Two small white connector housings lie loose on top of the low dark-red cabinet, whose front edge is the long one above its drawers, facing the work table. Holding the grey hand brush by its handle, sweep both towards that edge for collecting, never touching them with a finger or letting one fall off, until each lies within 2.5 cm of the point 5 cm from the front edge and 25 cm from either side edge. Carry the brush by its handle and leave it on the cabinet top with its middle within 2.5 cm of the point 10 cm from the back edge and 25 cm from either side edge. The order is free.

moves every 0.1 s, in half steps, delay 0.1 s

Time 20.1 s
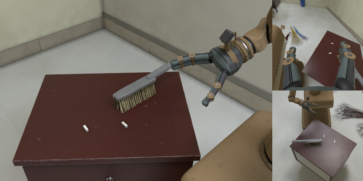C539 R532600382415538464454478586106t500437622i510562623m490562623e577532376

hold
R499500509502500497500t500506500i500494500m500494500
R494498523507502490500t500512500i500489500m500489500
R493498539512502482500i500489500m500489500
R490498554517502475500t500510499i500490499m500490499
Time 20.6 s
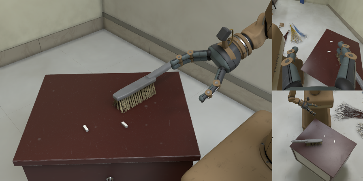C539 R531600385417544466453478585095t500445623i510554624m490554624e576531375

R488496571521502469500t500507499i500490499m500490499
R486496585526504465500t500506500i500489500m500489500
R485496594530504463500t500505500i500488500m500488500
R486498599530504463500t500506500i500488500m500488500
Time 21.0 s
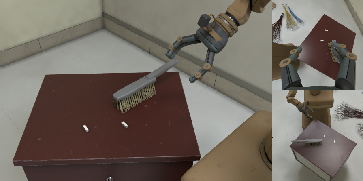C539 R529599401430567476448475582075t500453622i510542623m490542623e571528373

R487500600530504467500t500507500i500489500m500489500
R490502600528504473500t500508500i500495500m500495500
R495502600530504477500t500509500i500496500m500496500
R497504600532504481500t500509500
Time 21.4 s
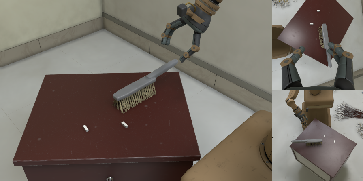C539 R526600423448585493443472577056t500461622i510532623m490532623e565533377

R500506589533504484500t500499500i500496500m500496500
R502508576532502485500t500508499i500490499m500490499
R503506560528502487500t500502500i500499500m500499500
R502504543523504491500t500510499i500496499m500496499
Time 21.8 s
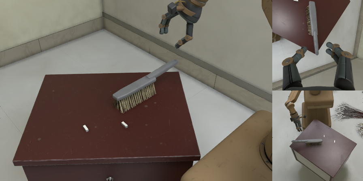C539 R526601441459590513440462571044t500468622i510526623m490526623e562541382

R502502526515502496500t500501500i500505500m500505500
R502502511t500499500
hold
hold
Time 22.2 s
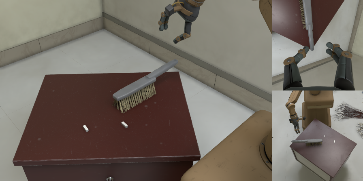C539 R527601446461590522440458568044t500471622i510529623m490529623e561542382

hold
R500504500
R500516500e498516499
R502532501e498534499
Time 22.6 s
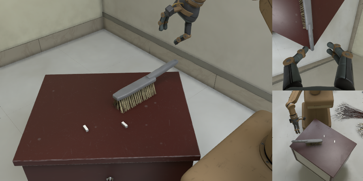C539 R527602446461590522440458568046t500469622i510530623m490530623e561542382

R501546503e500544500
R499552502e499542502
R500546500e498538499
R500538500e499536497
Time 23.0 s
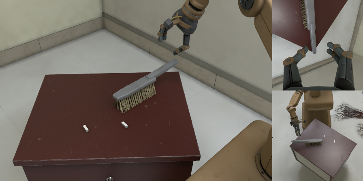C539 R526612446461590522440458568046t500469622i510530623m490530623e561550383

R502536501e498536499
R502536501e498536499
R502536501e498536499
R500534500e499536497
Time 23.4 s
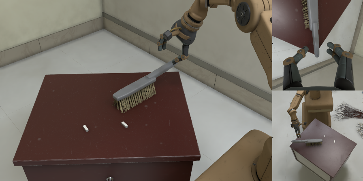C539 R527620446461590522440458568046t500469622i510530623m490530623e561558383

R500532500e499536497
R500524500e499534497
Re499520497
hold
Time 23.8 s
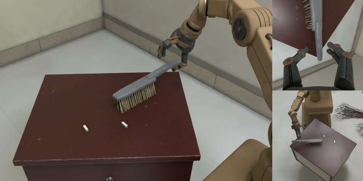C539 R527626446461590522440458568046t500469622i510530623m490530623e561566382

hold
hold
hold
R497514505t500503500i500497500m500497500
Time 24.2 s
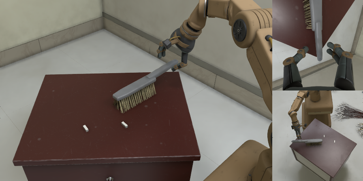C539 R527626446461590522440458568046t500469622i510530623m490530623e561567382

R493524507i500498500m500498500
R487532508501502498500t500511498i500492499m500492499
R486536510t500501500i500499500m500499500
R485536512500500500500t500508498i500494499m500494499
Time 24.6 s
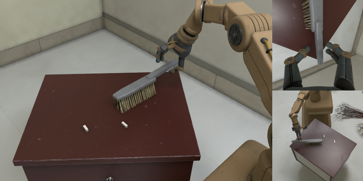C539 R525631447462590522440458568036t500475621i510526622m490526622e560570384

R486534510t500497501i500501501m500501501
R490528508
R494518505t500500501i500499501m500501501
R497508501498500499500t500504500i500495500
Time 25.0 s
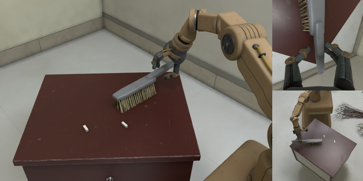C539 R522638449462590522440458568037t500474622i510525623m490526623e558576386

R503500495495500497500
R506496495496500495500t500501500i500499500m500499500
R507498493496500495500t500506499i500495499m500493499
R507498493495500497500t500513496i500490497m500487497
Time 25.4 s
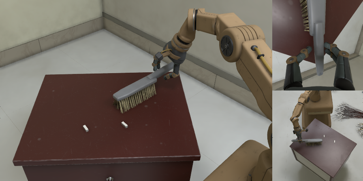C539 R523638448465591520439461569031t500478622i510522623m490525623e557578386

R506500495495500497500t500501500i500498500m500498500
R505500496t500499501m500500501
Rt500501500i500498500m500500501
Rt500504499i500496499m500497499
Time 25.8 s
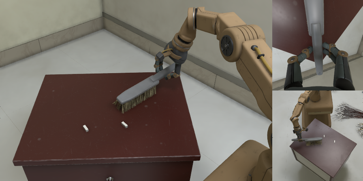C539 R524638447466593517438464570024t500482622i510519623m490520623e557577386

Rt500498501i500501500m500499500
Rt500496501
Ri500503501
hold
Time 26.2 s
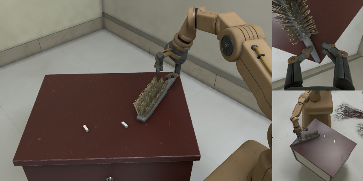C539 R524638447466593517438464570023t500481622i510518623m490519623e557577386

Rt500497500i500503500m500503500
R500502500502498497500t500492500i500509500m500509500
R503502499503494492500t500491500i500509500m500509500
R504502498503492488500m500507500
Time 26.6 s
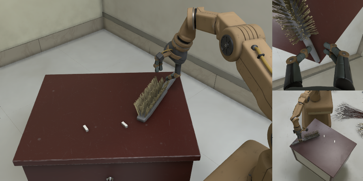C539 R524638447468593518437465569033t500476622i510523623m490523623e557577386

R506504499507490483500
R507504497510486478500
R508506496511484476500m500501500
R508504496511484476500
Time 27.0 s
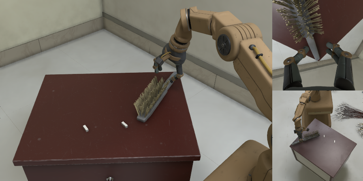C539 R525639446479595521426470560043t500471622i510528623m490528623e555576385

R507504497509484477500
R506504499508488481500
R504504498506492487500
R504502498504494491500
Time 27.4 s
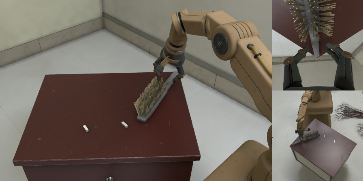C539 R527640446491596526416478551043t500471622i510528623m490528623e552574383

hold
hold
R504510501t500502500i500499500m500498500
R508522503t500503500i500497500m500497500
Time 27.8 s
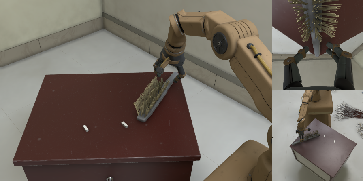C539 R527640445494596527415480549043t500471622i510528623m490528623e551573382

R507528504499500497500t500502500i500499500m500498500
R505530506t500503500i500497500m500498500
R504528505500498500500t500499500i500500501m500501500
R502522504t500502500i500498500m500497500
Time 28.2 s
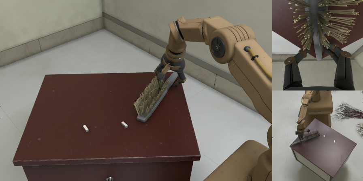C539 R529647446495596527414482549038t500473622i510526623m490526623e551576384

R504512501500502500500t500503500m500498500
R509504497498506499500t500510498i500493498m500493499
R517500492497512501500t500501500i500499500m500499500
R523500487497516501500t500507499i500494499m500494499
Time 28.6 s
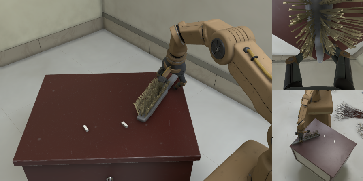C539 R530649446496596527416482551030t500478621i510523622m490523623e551578384

R531502480494522501500t500498501i500500501m500499500
R537502474493526500500
R537502470493528500500
R537502467492528502500m500501500
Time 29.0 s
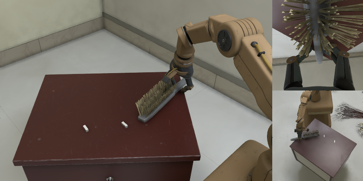C539 R537649441499597524426484565029t500478622i510522623m490522623e554572383

R534502465492528502500
R530502467493528500500
R525500471493522500500
R517500478494516501500
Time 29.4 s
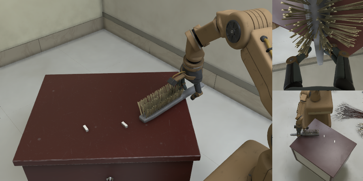C539 R544650434502598518441486580031t500477622i510522623m490523623e557566381

R512500486496512499500
R507500493497506501500
hold
R501502498
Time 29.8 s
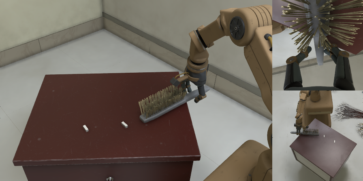C539 R546650431503599516447488584031t500477622i510522623m490523623e558564380

hold
R500500500
hold
Rt500497500i500503500m500502500
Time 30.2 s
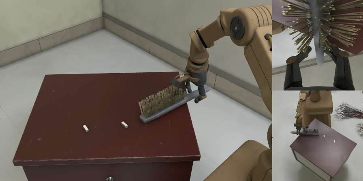C539 R546650431503599516447488584031t500477622i510522623m490523623e558564380

R502500501507502497500t500494500i500505500m500505500
R500500500514502497500i500505500
R499500502523502501500
R501502503527502506500
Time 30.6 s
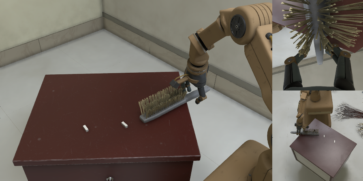C539 R546650431504597523448482583040t500472622i510526623m490527623e557562379

R502502501527502514500
R502502501525500520500
R502502501523498523500
R503502502519496525500
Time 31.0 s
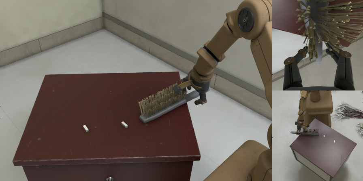C539 R546650432493591542452460578042t500472622i510527623m490528623e559558375

R503502502517492528500
R503502499516488530500
R504502498515486532500
R504502501515486532500
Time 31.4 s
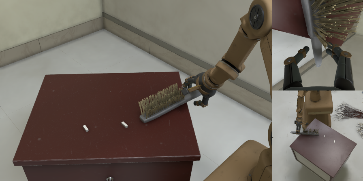C539 R546650432472581552457441569042t500471622i510527623m490528623e565557376

R503502499516486530500
R503502499519484530500
R504502501519484530500
R503504502519484530500
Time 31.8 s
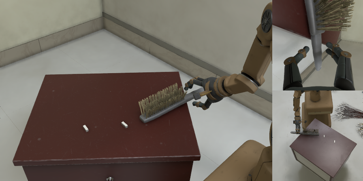C539 R547650432449565556466425556042t500471622i510527623m490528623e574562381

R502504501520484528500
R502504501524484526500
R503504499525484524500
R503504502525486524500
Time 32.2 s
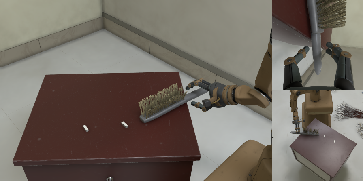C539 R547651432431543557477411539042t500471622i510527623m490528623e582573386

R503504502525486524500
R502504501526484522500
R502504501527484521500
R501504503525484520500
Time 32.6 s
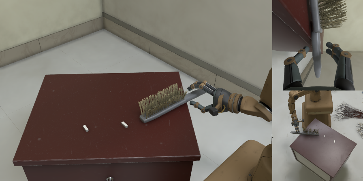C539 R547651432418519554490402519042t500471622i510527623m490528623e589586388

R501506503524482519500
R501504503524480519500
R501502503520484513500
R502502501513488506500
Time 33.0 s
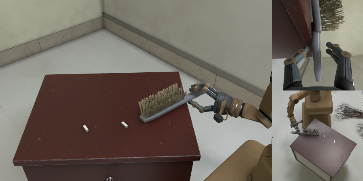C539 R547651432410498544503400501042t500471622i510527623m490528623e591601388

R502502501505494503500
hold
hold
hold
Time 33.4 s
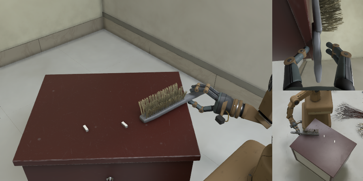C539 R547651432408494540505400497042t500471622i510527623m490528623e591607387

hold
R500500500502508501500t500505500i500495500m500495500
R498500499503516502500
R497500498503518502500t500505500i500495500
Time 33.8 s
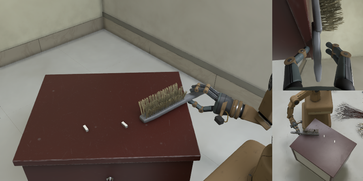C539 R547651432410493544506400496038t500473622i510526623m490526623e591606387

R498502499503518502500t500501500i500499500m500499500
Rt500505499i500495499m500496500
Rt500502500i500498500m500498500
Rt500503499i500497499
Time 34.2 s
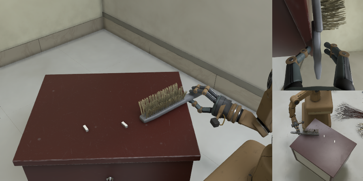C539 R547651432415491552506400494030t500478622i510521623m490522623e590605388

Rt500509497i500493498m500494498
Rt500504500i500495500m500496500
Rt500503501
Rt500496501i500503501m500498501
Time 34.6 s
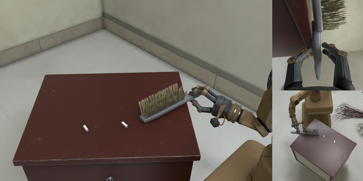C539 R547651432415491552506400494021t500482621i510517622m490518622e590605388

Rm500497501
Rt500497500m500496500
Ri500501500m500495500
Rm500495500
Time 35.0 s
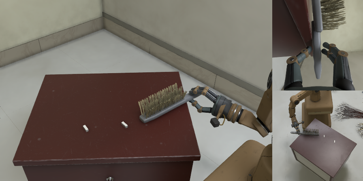C539 R547651432415491552506400494024t500479622i510519623m490515623e590605388

Rt500508498i500493498m500494498
Rt500517494i500486496m500487495
Rt500524489i500481493m500482491
Rt500521490i500485494m500482491
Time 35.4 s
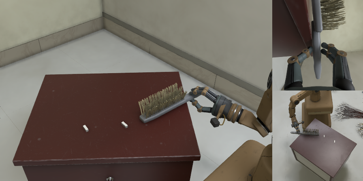C539 R547651432415491552506400494017t500483621i510515622m490514623e590605388

Rt500522490i500484494m500480491
hold
hold
R500498500492502497500
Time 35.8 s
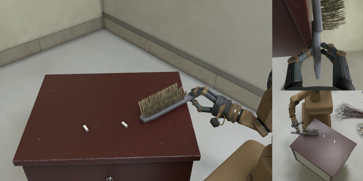C539 R547651432415491552506400494016t500483621i510514622m490513623e590605388

R500496500486502493500
R501494498477502487500
R499494497472504484500
R499492497469504481500
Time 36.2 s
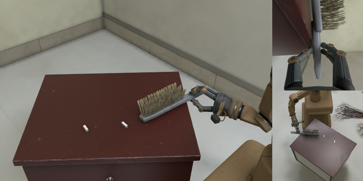C539 R547651432416504554499400507016t500483621i510514622m490513623e591598388

R499492497469502481500
R499492497469502481500
R499492497468502483500
R501492498468502483500
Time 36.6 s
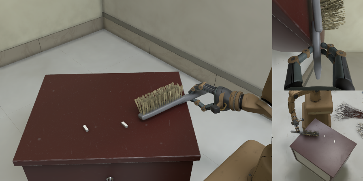C539 R547650431420528552486406530016t500483621i510514622m490513623e589584388

R500492500468504483500
R498492499469504481500
R499492497468502483500
R500494500468502483500
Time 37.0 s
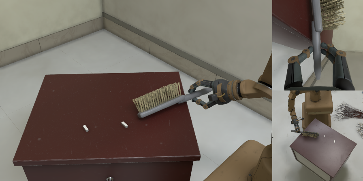C539 R547648430426551544475418552016t500483621i510514622m490513623e585572385

R500496500468502483500
R500496500470502484500
R500496500471502485500
R500496500476502486500
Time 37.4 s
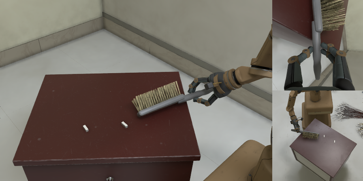C539 R548648430434568532467436569016t500483621i510514622m490513623e581565382

R499496502477502487500
R499498502476502489500
R500500500476502489500
R500500500476502489500
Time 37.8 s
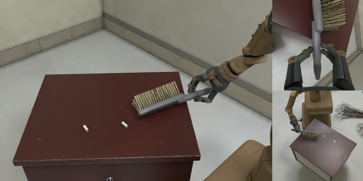C539 R548648429442579519462453580016t500483621i510514622m490513623e577564382

R498498499476502489500
R500498500476502489500
R499500502476502489500
R499502502475502488500
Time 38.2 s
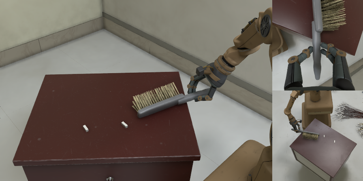C539 R548648429449586505460471587016t500483621i510514622m490513623e575566383

R498502499475502488500
R500502500478502490500
R500500500484502492500
R500500500
